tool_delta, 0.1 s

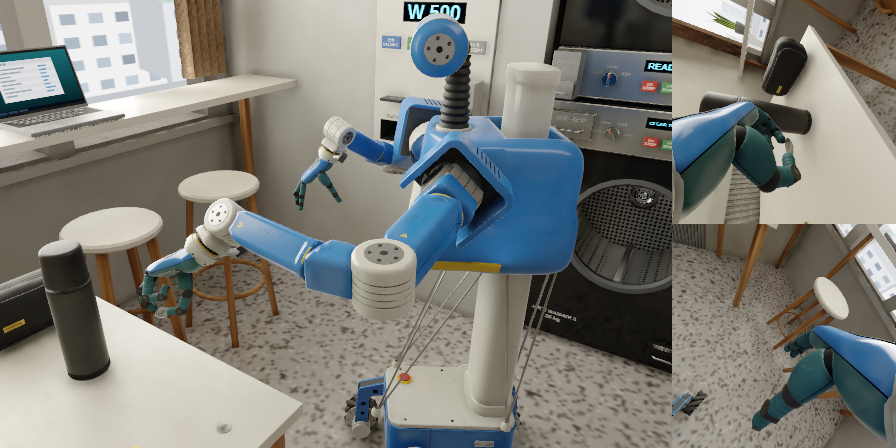R -52 602 1462, 21 98 -1, -98 21 4, 96, tips 15 -12 123, 21 106 124, 4 106 125. L -330 562 813, -19 87 -45, 97 10 -22, 10, tips 17 -29 107, 18 -64 108, 6 -44 66. Base. Camera 679, 0 42 91, 100 0 0

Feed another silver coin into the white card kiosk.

R500500500500500500500 L522482442501515488497t500499499i501504498m500500500 B500500500
